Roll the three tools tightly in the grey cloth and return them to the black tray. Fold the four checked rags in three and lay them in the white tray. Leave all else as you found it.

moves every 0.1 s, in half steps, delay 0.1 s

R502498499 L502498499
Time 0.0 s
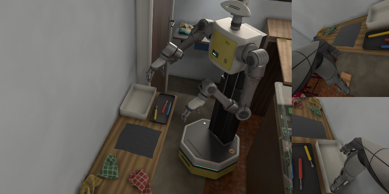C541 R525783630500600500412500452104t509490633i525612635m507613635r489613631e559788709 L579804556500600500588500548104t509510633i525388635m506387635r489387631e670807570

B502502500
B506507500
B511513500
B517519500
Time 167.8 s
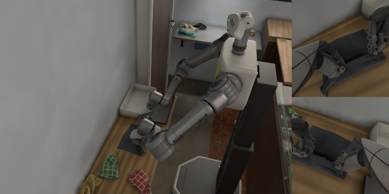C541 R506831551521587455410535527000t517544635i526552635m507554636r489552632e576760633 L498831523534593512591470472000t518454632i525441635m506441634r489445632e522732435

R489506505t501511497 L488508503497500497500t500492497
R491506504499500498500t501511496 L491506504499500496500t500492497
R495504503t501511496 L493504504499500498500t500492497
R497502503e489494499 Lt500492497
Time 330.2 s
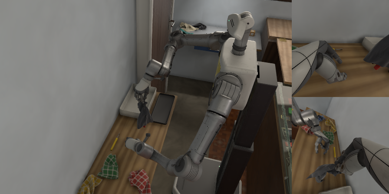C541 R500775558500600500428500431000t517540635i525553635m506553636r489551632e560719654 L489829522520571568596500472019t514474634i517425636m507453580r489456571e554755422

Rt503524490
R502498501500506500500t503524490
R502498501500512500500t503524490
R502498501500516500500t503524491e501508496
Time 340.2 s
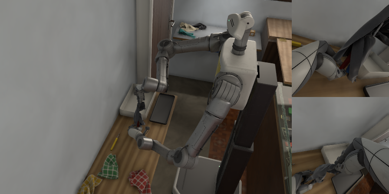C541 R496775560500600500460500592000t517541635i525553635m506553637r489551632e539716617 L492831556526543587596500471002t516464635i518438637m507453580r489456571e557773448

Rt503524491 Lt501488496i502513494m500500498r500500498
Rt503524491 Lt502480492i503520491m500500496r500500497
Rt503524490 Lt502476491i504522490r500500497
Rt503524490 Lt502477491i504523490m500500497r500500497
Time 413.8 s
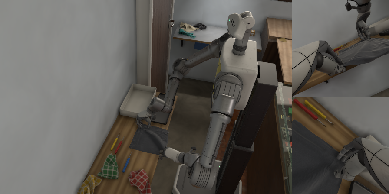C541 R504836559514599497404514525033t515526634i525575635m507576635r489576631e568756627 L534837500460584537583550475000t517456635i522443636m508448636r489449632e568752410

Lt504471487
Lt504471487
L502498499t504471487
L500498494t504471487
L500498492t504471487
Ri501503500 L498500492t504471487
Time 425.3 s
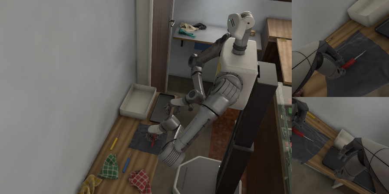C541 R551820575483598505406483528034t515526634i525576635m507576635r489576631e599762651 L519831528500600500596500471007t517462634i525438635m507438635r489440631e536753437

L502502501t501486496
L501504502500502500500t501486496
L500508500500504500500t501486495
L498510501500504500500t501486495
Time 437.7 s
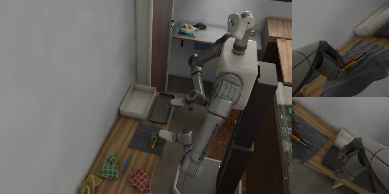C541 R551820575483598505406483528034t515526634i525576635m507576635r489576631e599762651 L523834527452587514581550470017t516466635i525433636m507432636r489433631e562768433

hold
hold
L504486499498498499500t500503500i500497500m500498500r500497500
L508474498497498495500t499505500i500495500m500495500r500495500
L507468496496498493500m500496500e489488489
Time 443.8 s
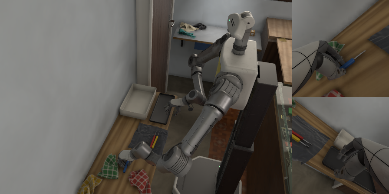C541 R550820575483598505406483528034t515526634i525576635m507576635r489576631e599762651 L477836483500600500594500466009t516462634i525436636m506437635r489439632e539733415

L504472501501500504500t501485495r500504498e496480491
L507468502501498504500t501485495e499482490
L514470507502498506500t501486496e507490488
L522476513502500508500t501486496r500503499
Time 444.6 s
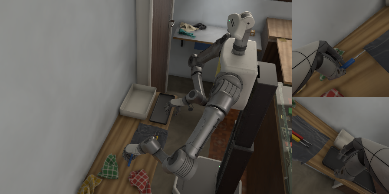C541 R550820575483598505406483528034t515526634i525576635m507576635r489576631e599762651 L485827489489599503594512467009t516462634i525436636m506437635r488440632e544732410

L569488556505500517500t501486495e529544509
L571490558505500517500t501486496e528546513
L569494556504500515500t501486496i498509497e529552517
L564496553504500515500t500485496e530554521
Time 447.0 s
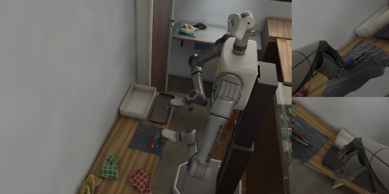C541 R551820575483598505406483528034t515526634i525576635m507576635r489576631e599762651 L528832526452587513582550472009t516462634i524436636m506437636r488440631e570770431

Lt499486495
Lt499486496
Lt499486496
L500502500t498486496
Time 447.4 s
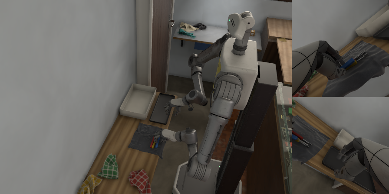C541 R551820575483598505406483528034t515526634i525576635m507576635r489576631e599762651 L528832526452587513582550472009t516462634i524436636m506437636r488440631e570770431

L498506501498502501500t498486495
L498508501t498486495m500503498
L498510501498502501500t498486495
L498508501499504502500t498486495
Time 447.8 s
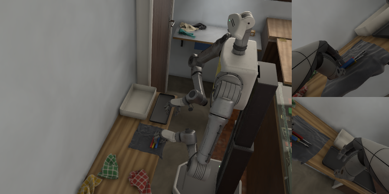C541 R550820575483598505406483528034t515526634i525576635m507576635r489576631e599762651 L527834526452587512582550471009t516462634i524436636m506437636r488441631e570770431

L499506502t498486495
L500502500t498486495
Lt498486495
L502498499t498486496
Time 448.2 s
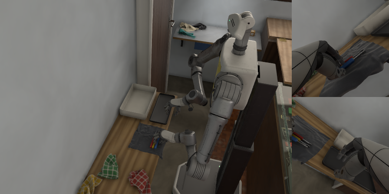C541 R550820575483598505406483528034t515526634i525576635m507576635r489576631e599762651 L526835526451586513581550469009t516462634i524436636m506437635r488441631e569771432

L502498499498500501500t498486496
Lt498486496
Lt498486495
Lt498489497i499507498m500502500r500501500
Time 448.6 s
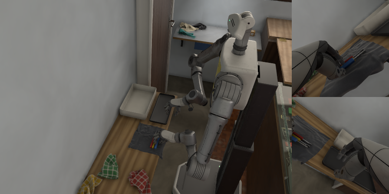C541 R551820575483598505406483528034t515526634i525576635m507576635r489576631e599762651 L526835526451586512581550469009t516462634i524436636m506437635r488441631e569771432

Lt499496499i500502499m500501500
L502496501t500501500i500499500m500500499r500499500
Lm500499499
L502496499t500501500i500499500r500498500
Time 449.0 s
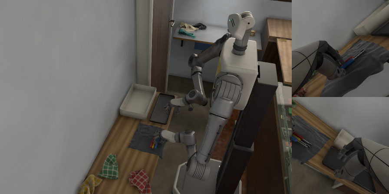C541 R551820575483598505406483528034t515526634i525576635m507576635r489576631e599762651 L527835526451586512581550469012t516464635i525435636m506436635r488440631e569771432

Li500499500m500499500
Lt500503500i500497500m500497500r500497500
Li500497500m500496500r500497500
Li500498500m500498501r500494500
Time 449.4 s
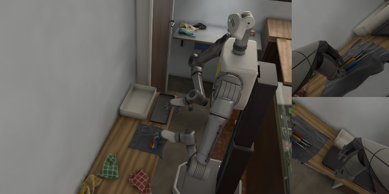C541 R551820575483598505406483528034t515526634i525576635m507576635r489576631e599762651 L527834526451586512581550469016t516466635i525433636m506433635r488437631e569770432

R503498497t500498500i500502500m500502500r500502500 L502496499i500500499
R507500486501500504500t499495500i500505500m500505500r500505500e495506489 L502484499499498498500t500503500i500497500m500497500r500493500
R509504473501500510500e496516478 L504472499499498496500t499507499i500494500m500493499r500492500
R511506464500498515500e500524469 L507468496500498494500t499509499i500491500m500490499r500490500
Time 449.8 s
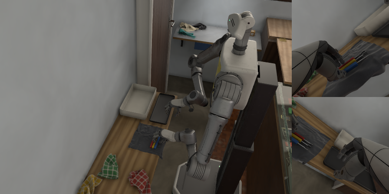C541 R551820573481598505406480528040t514523634i525579635m507579635r489580631e598762650 L527832526452587511581549469022t515468635i525430635m506430636r488430631e569770431

R512506460500498516500e503526464 L511472493501496496500t498509500i500491500m500491500r500490500
R510506458500500516500e502526462 L513482486
R506508459500500515500 L517490477502498499500
R506510459502498516500 L522494465506500500500m500499500
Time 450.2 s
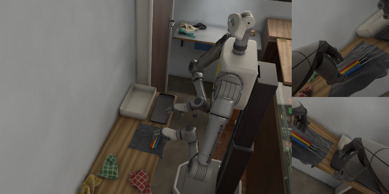C541 R552822564470595505409469527043t514521634i525580635m507581635r489581631e598768642 L529827524454588511583547471042t514478634i525420635m506420635r488419631e570769428

R506512459502498516500 L524496457508500500500e508474461
R506512459502498516500 L526498448506500500500
R504510460502500516500 L526498443506500500500
R503510464502500514500 L525498446508502500500
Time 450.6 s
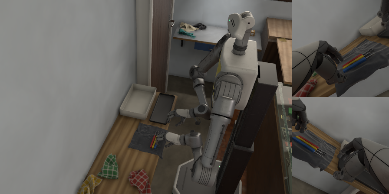C541 R552824555458591506413458525043t514521634i525580635m507581635r489581631e599774633 L534827514454588515583548474043t514479634i525420635m506420635r488419631e573763420

R503510470501498512500e523522469 L524498450506502500500
R503506479500498508500e523518477 L518498460504500501500
R503504487500500506500 L513498472504500501500
R500502494 L507498488
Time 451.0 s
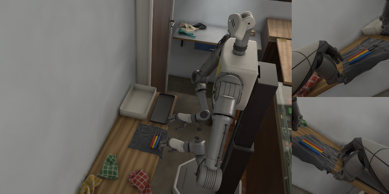C541 R552826549451587507416451525043t514521634i525580635m507581635r489581631e603778625 L538826504454587520583550475043t514479634i525420635m506420635r488419631e576756411

hold
R502500501
hold
hold
hold
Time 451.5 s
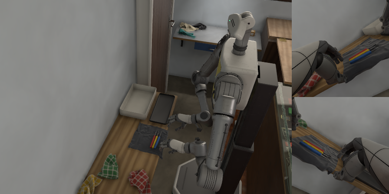C541 R552826549450586507417450525043t514521634i525580635m507581635r489581631e603779624 L538827503454586521583550475043t514479634i525420635m506420635r488419631e576755410

hold
hold
L503498503
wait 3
R503506495501498510500 L503508497504502509500
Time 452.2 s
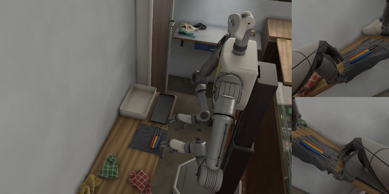C541 R552826549450586507417450525043t514521634i525580635m507581635r489581631e603779624 L538826503454586521583550475043t514479634i525420635m506420635r488419631e576755410

R501516489502496522500 L503516495511504520500
R501522487502496531500e516512473 L502522493515504525500e500518516
R500526485502494532500e525516471 L502526493516504529500e498522523
R500528484500492533500e522516465 L503530495514506531500
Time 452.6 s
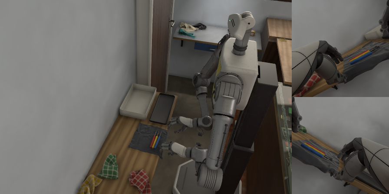C541 R551830546436576507426436522043t514521634i525580635m507581635r489581631e605780620 L538830502442576529574564479043t514479634i525420635m506419635r488419631e577757412

R498528486500494533500e521514461 L501532496514508529500
R497528488502494531500e523514461 L499532496513508526500
R497528490503494526500e525514460 L499530498512506522500
R498526492503494518500e520510466 L500526500508504516500
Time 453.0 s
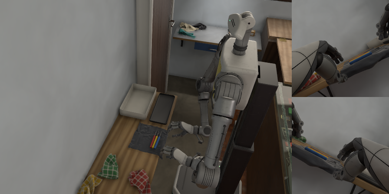C541 R550836543419559505443420517043t514521634i525580635m507581635r489581631e610784611 L537836501430558540557580483043t514479634i525420635m506419635r488419631e577764419

R497522495501496512500e514506474 L496522501505502511500
R492518502 L492520502
R487516506 L487518506
R483512507 L481514507
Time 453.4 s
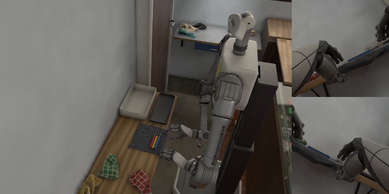C541 R548840542415552504449415515043t514521634i525580635m507581635r489581631e613786605 L536841501426552544551585485043t514479634i525420635m506419635r488419631e577769425

R479510508 L479510508
R479504508 L479504508498500501500
R479498508 L481498507
R483496507 L483496507
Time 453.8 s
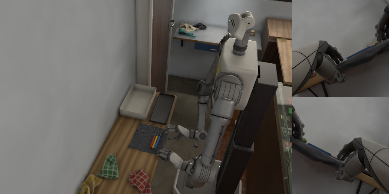C541 R543842543415552504449415515043t514521634i525580635m507581635r489581631e611785604 L531843503426552543551585485043t514479634i525420635m506419635r488419631e576770428

R489496505 L487496506
R495494503 L495492503
R501490502 L500488500
R502486501 L502482499
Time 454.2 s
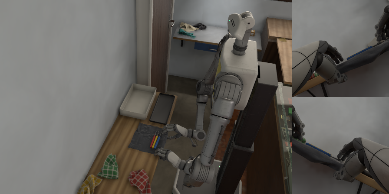C541 R540841544415552504449416515043t514521634i525580635m507581635r489581631e609785605 L528842504426552543551585485043t514479634i525420635m506419635r488419631e574770428

R502482501 L502478499
R502480501 L502476501
R501480502 L502478501
R501482502 L502482501
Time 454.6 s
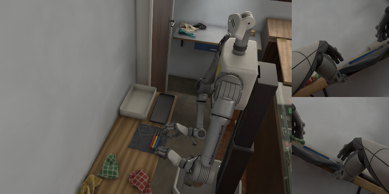C541 R540838544415552504449416515043t514521634i525580635m507581635r489581631e609784608 L528838504426552543551585485043t514479634i525420635m506419635r488419631e573768425

R502486501 L502484501
hold
hold
hold
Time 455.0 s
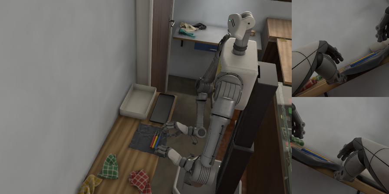C541 R540835544415552504449416515043t514521634i525580635m507581635r489581631e608784609 L528835504426552543551585485043t514479634i525420635m506419635r488419631e573766423

hold
R504500501t501504500i500497500m500497500r500497500 L504500501t501496500i500503500m500503500r501503500
Rt501506500i500495500m500495500r500495500 Lt501494500i500505500m500505500r501505500
R504502501m500495500 L506502498t501494500i500505500
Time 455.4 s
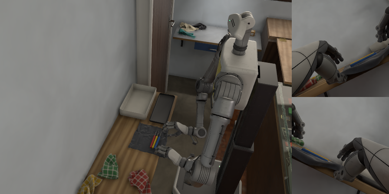C541 R541836544415552504449415515037t514524634i525578635m507578635r489578631e609784609 L529836504426552543551585485037t514476634i525423635m506422635r489421631e573766424

R506502500t501504500i500495500m500495500r500495500 L506502498t501495500i500505500m500505500r500504500
R506502500t501503500i500495500m500495500r500495500 L506502500t501495500i500505500m500505500r500504500
R504502501t500503500i500495500m500495500r500496500 L506502500t501495500i500505500m500505500r500504500
R504502501t501503500i500495500m500495500r500496500 L506502498t501496500i500505500m500505500r500504500
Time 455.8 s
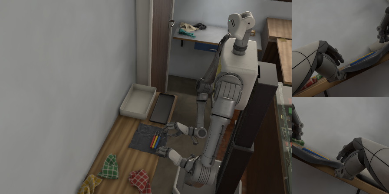C541 R541836544415552504449415515028t515528634i525572635m507572635r489573631e609784609 L529837503426552543551585485026t515470634i525428636m506428635r489426631e574767424

R504502501t501503500i500495500m500495500r500496500 L506500498t501496500i500505500m500505500r500504500
R504502501t501504500i500495500m500495500r500496500 L506502500t501496500i500505500m500505500r500504500
R504502501i500495500m500495500r500496500 L506502500t501495500i500505500m500505500r500504500
R504502501t501504500i500495500m500495500r500496500 L506502500t501495500i500506500m500505500r500504500
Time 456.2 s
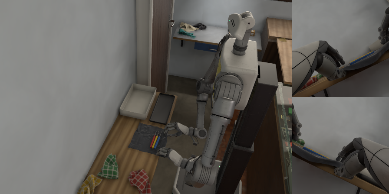C541 R542837544415552504449415515017t516532634i525566635m507566635r489568631e609784608 L530837503426552543551585485014t516465634i525435636m506434635r489431631e574767424

R506502500t501504500i500495500m500495500r500495500 L506502498t501495500i500506500m500505500r500504500
Ri500495500m500495500r500495500 L506502498t501495500i500506500m500505500r500504500
R504502501t501504500i500495500m500495500r500495500 Lt501495500i500506500m500505500r500504500
R504502501i500494500m500495500r500495500 L506502500t501496500i500506500m500505500r500504500
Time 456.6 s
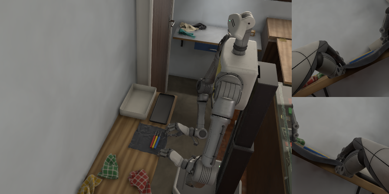C541 R542838544415552504449415515007t516537634i525560636m507560635r489562631e610784608 L531838502426552543551585485001t517458635i525442636m506440635r489436631e575767424

R506502500t501504501i500494500m500495500r500495500 Lt501496500i500507499m500505500r500504500
Rt501504501i500494499m500495500r500495500 L504500501t501495500m500505500r500504500
Rt501505500m500495500r500495500 Lt501493500m500505500r500505500
Rt501507499r500495500 Lt501493498m500502499r500506500
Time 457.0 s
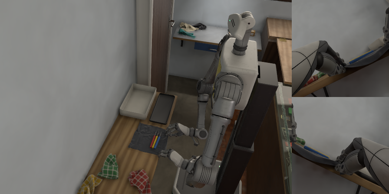C541 R543838544415552504449415515000t517540635i526553636m507555636r489556631e610785608 L532838502426552543551585485000t517458636i526445636m506445636r489441631e575768425

Rt501508499 Lt502484494i497510496m500505497r500507500
Rt501504499i499497499 Lt503476491i496514495m499508496
Rt501508497i498495498m499495497 Lt503474490i496514494m499508496
Rt502513496i497492497m499494497 Lt503476491r500503499
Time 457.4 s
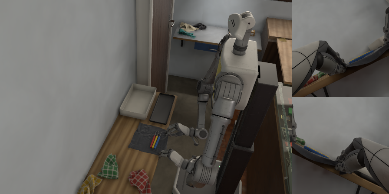C541 R543838544415552504449415515000t517541636i526554636m507554637r489553632e610785608 L532838502426552543551585485000t517456636i527446636m506446636r489448631e575768425

Rt502520493i497489496m499492496 L502500499t502479492i495512495
Rt503524490i496487494m499491495 Lt502483493i494510496m500506497r500502499
Rt503524490 Lt501489496i495507497m500504498r500501499
Rt503523491 Lt501489496
Rt502522491
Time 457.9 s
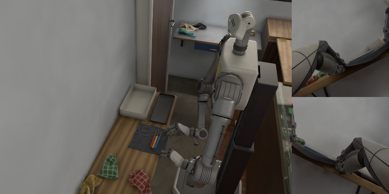C541 R543838544415552504449415515000t517543635i525554636m506554636r489553632e610785608 L532838502426552543551585485000t517456635i526445636m506446636r489449631e575768424

Rt502522491 Lt501489497i498508497
Rt502522491 Lt501489497
Rt502522491 Lt501489497r499500500
R501496502499500496500t502522491 L501494502499500496500
R499488502497500488500t502522491 L498486501497500488500t501489496
R497482505493500481500t502522491 L494478502495500481500t501488496i497509497r500501500
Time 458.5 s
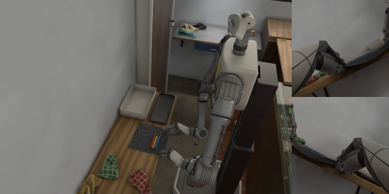C541 R543838544416554504447417515000t517543635i525554636m506553636r489552631e610785608 L532838502428554543553583484000t517455635i527444636m506446636r488448631e575767424

R495480505492500477500t502522491e490488540 L492474502494500477500t501487496i497510497
R493480506493500475500t502522491 L492474502493500475500t502486495i497510496m500505498
R493480504493500475500t502522491 L490478503493500475500t502484495i497510496r500501499
R491482504492500477500t502522491 L489480505493500475500t502483494i496511496
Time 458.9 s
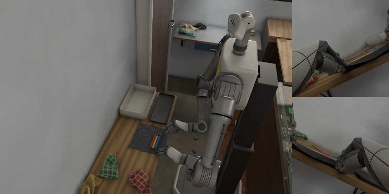C541 R542834545428569500432429520000t517544635i525555636m506553636r489552631e609783616 L530834502439569540567571480000t517456635i527445636m507447636r488449631e572760416

R489484507492500477500t502522491 L489480505491500475500t502482494i496512496m499506497
R489484507493500475500t502522491 L486482504491500475500t502481493e476468479
R487486506493500473500t502522491i497485494 L485484504493500475500t502480493i496513495
R485488506491500473500t502522491e487488522 L485486506493500473500t502479492
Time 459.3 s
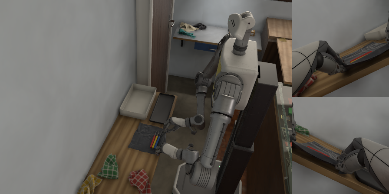C541 R540832545442581496420444524000t517544635i525555636m506553636r489552631e609781622 L527831503454581535580556477000t517455635i527445636m506447636r488450630e569753411

R486488508491500473500t502522491e485488521 L483486507493500473500t503478491i495514494m500507496
R486490508492500471500t502522491e484488519 L481488505492500471500t503477490i495514494
R484490508492500471500t502522491 L479488506490500472500t503476490
R482492509492500471500t502522492i495487495 L479490506490500472500t503476490
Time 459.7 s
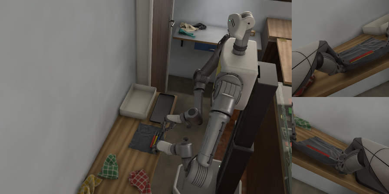C541 R536830547464592489409467527000t517544635i527553635m506553636r489552631e605778628 L523829504475592529591533473000t517455635i527446636m507447636r488450630e561746409

R482494509492500471500t502522492 L479492508492500471500t503476491
R483494507490500472500t502522491i494488495 L479494506492500471500t503476491
R483496507490500472500t502522491e472486510 L481496505491500473500t503476491
R484500508493500473500t502522491e467484509 L481498507491500473500t503477490e442470517
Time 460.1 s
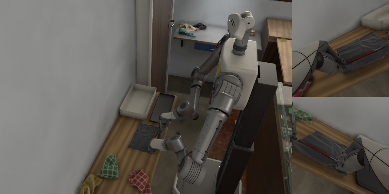C541 R533830547482597483405487528000t517544635i527552635m506553636r489552631e602776629 L519828505494597524595513472000t518455635i528445636m507447636r488450630e555741409

R484500508493500473500t502521491e469484506 L479500508491500473500t503477490
R483500507493500475500t502521491e470484506 L481502505491500473500t503477491
R485500506494500477500t502521491e470484504 L483502505491500475500t503477491
R485502506494500477500t502521491e470484504 L483502505492500477500t503477491
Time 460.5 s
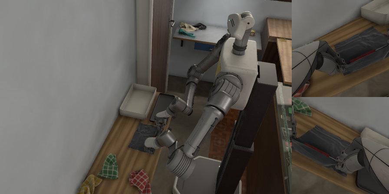C541 R530830549502598478404508528000t517544635i526553635m506553636r489552631e596773631 L516829506513597518596492472000t518455635i528445636m507447636r488450630e543735413

R483502507494500477500t502521491 L481502507492500477500t503477491
R486502508494500477500t502521491 L481504507494500477500t503477491
R484500508492500479500t502521491 L483506507494500479500t503477491
R487500506493500483500t502521491 L485504504493500483500t503477491
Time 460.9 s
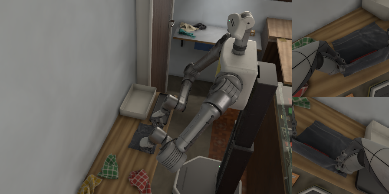C541 R527831549519594473407526527000t517544634i526553635m506553636r489552631e589770631 L512831507530594514593474473000t518455635i528445636m507447636r488450630e533730419

R491500504497500488500t502521491 L488502503495502489500t503477491
R497500503498500494500t502521491 L495500503496502493500t503477491
R501498502t502521491 Lt503477491
Rt502521491 Lt503477491
